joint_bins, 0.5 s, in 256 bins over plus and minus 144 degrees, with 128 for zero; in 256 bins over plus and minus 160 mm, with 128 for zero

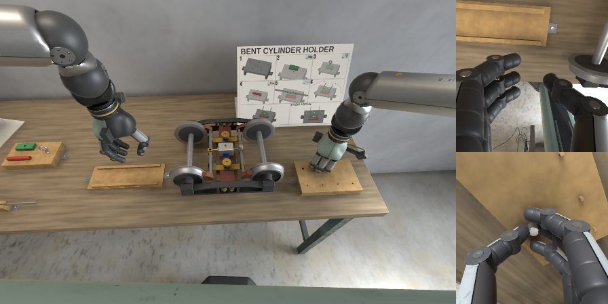R joints 97 45 -122 92 -62 6 -16, 533 -300 43, -3 3 -100, -90 44 5, 8, tips 0 -12 144, 23 0 144, 0 14 147, -23 3 144. L joints 125 48 -130 118 -68 14 -112, 469 271 194, -1 0 -100, 5 -100 0, 27, tips 0 23 145, 23 -22 147, 0 -22 146, -23 -21 146. Torso joints 804. Base. Head 1 54. Camera 128 2 671, 58 1 -81, 2 -100 0

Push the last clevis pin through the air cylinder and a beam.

133 130 130 131 123 130 129 0 128 128 128 128 128 128 128 128 128 128 128 128 128 128 128 128 128 128 128 55 128 128 128 128 128 128 128 128 128 128 128 128 128 128 128 128 128 128
